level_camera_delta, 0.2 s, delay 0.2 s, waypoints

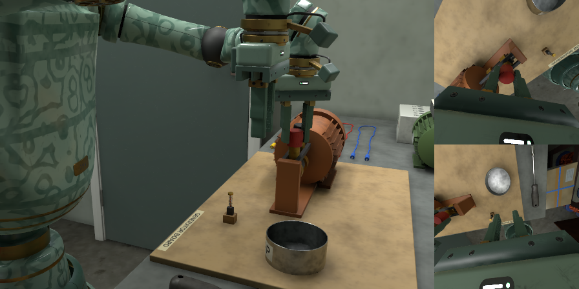R 67 154 594, 0 100 0, -38 0 -93, 26. L 154 221 782, 0 100 -1, -98 -1 -19, 29. Base. Camera 383, 0 29 96, 100 -1 0

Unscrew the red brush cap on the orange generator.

R500500500 L501500500500444500471 B500500500
